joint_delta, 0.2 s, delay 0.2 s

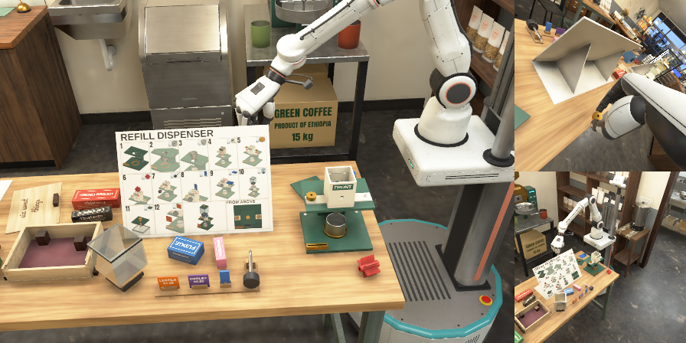R joints 6 18 109 -120 -31 109, 679 30 126, 7 0 -100, 87 49 6, 8, tips 21 45 177, 22 86 178, 9 64 89, -14 61 79, -31 59 72. Torso joints 531. Base. Camera 705 1273 940, -2 -80 -61, -100 5 -3

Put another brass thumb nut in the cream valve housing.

R421417558503763474492t501513496i502487496m500500500r500500500l501500501 B500500500
